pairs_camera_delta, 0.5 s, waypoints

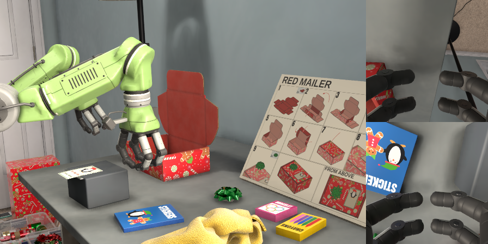R -94 106 1156, 5 97 25, -67 -15 73, 8, tips 18 -12 131, 18 12 130, -18 12 131, -18 -12 130. L -266 30 1573, 35 86 37, -55 -13 83, 27, tips 18 21 130, 18 -22 130, -18 -21 131, -18 21 131. Base. Camera 1169, -5 -98 -19

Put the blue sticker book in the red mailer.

R: position x=-11 y=+40 z=-89 rotation rx=-2.4 ry=+22.2 rz=+5.1 thumb thumb_x=+0 thumb_y=+0 thumb_z=+0 index index_x=+0 index_y=+0 index_z=+0 middle middle_x=+0 middle_y=+1 middle_z=+0 ring ring_x=+0 ring_y=+1 ring_z=+0 | L: position x=+0 y=+0 z=+0 grip=+1 index index_x=+0 index_y=-1 index_z=+0 middle middle_x=+0 middle_y=+0 middle_z=-1 ring ring_x=+0 ring_y=+0 ring_z=-1 | base forward=+0 left=+0 turn_left=+0.0
